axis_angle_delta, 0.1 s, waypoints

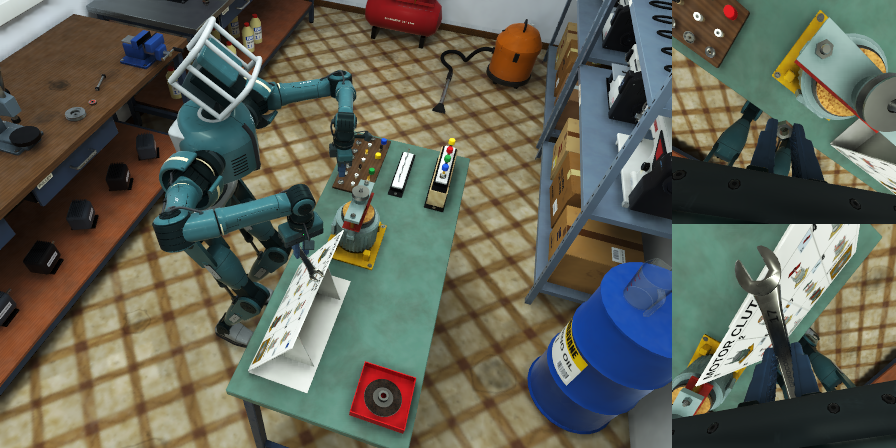R 427 -298 1101, -1 0 -100, -66 -75 0, 17. L 410 124 1031, -1 1 -100, 43 -90 -1, 16. Base. Camera 730 -1039 2150, -18 63 -76, 95 32 4

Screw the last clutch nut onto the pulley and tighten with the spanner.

right position: -0.1 0.0 0.0; rotation: 1.00 0.02 -0.09 0.1; gripper: 0.0
left position: 7.3 -6.0 5.0; rotation: 0.01 -0.01 1.00 40.4; gripper: 0.0
base: 0.0 0.0 0.0
